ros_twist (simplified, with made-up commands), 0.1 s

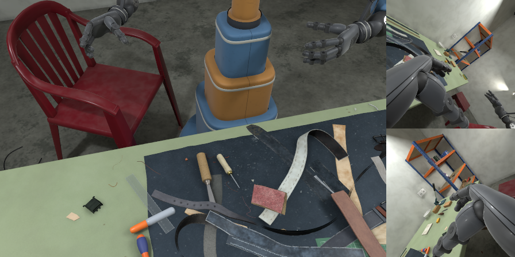R 208 -507 245, 99 7 -16, 8 -100 4, 92, tips 17 -13 122, 29 106 124, 6 85 122, -17 91 122. L 353 60 266, -46 -88 -8, -89 46 5, 96, tips 17 13 122, 29 -106 124, 6 -107 125, -18 -107 121. Camera 1084 -437 813, -65 14 -75, 23 97 -2

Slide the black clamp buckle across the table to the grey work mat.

right_twist: {linear: {x: 0.000, y: 0.000, z: 0.000}, angular: {x: 0.00, y: 0.00, z: 0.00}}
right_gripper: {position: 0.071}
right_thumb: {thumb_x: 0.000, thumb_y: 0.000, thumb_z: 0.000}
right_index: {index_x: 0.000, index_y: 0.000, index_z: 0.000}
right_middle: {middle_x: 0.000, middle_y: -0.035, middle_z: -0.094}
right_ring: {ring_x: 0.002, ring_y: -0.024, ring_z: -0.193}
left_twist: {linear: {x: 0.000, y: 0.000, z: 0.000}, angular: {x: 0.00, y: 0.00, z: 0.00}}
left_gripper: {position: 0.096}
left_thumb: {thumb_x: 0.000, thumb_y: 0.000, thumb_z: 0.000}
left_index: {index_x: 0.000, index_y: 0.000, index_z: 0.000}
left_middle: {middle_x: 0.000, middle_y: 0.000, middle_z: 0.000}
left_ring: {ring_x: 0.000, ring_y: 0.000, ring_z: 0.000}
